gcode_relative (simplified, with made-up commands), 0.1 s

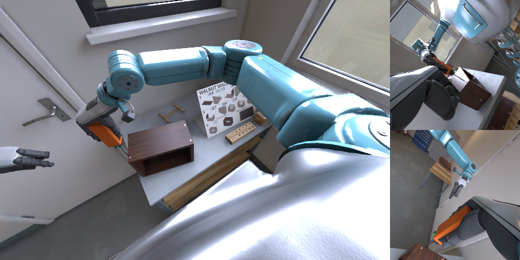R 443 59 1141, 6 13 -99, 37 92 14, 38, tips 11 12 128, 23 65 129, 3 64 135. L 480 245 1088, 9 -36 -93, 32 89 -32, 0, tips 21 -44 81, 17 -48 124, 6 -43 74. Base. Head -34 52. Camera 96 -42 1468, 51 -34 -79, -55 -83 0

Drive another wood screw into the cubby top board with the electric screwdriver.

T1 G91 G1 X0.2 Y0.4 Z-0.8 A0.0 B0.0 C0.0 S23.1
